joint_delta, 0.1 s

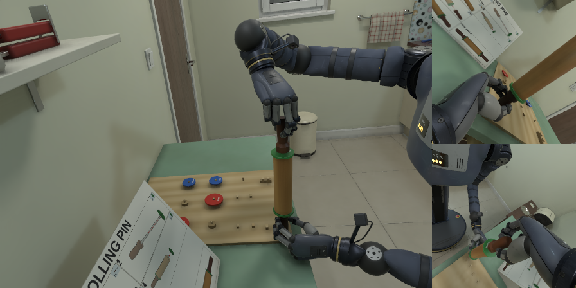R joints 93 21 -69 89 122 -88 -47, 437 15 338, 0 0 -100, -52 85 0, 22, tips 15 28 124, 24 65 126, 6 65 125, -10 41 66, -22 40 59. L joints -25 2 -21 113 -71 -1 151, 436 18 61, 56 -82 -5, -83 -56 -2, 18, tips 16 -28 124, 24 -61 125, 7 -62 125, -10 -43 56, -22 -42 50. Torso joints 729. Base. Camera 447 639 629, 21 -87 -45, -98 -17 -11

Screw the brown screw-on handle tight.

R501494497491505491482493t500501500i500496500m500495500r500500500l500499499 L499496504496498504498485t497484495i499507498m499510496r500500500l500500500 T501 B500500500
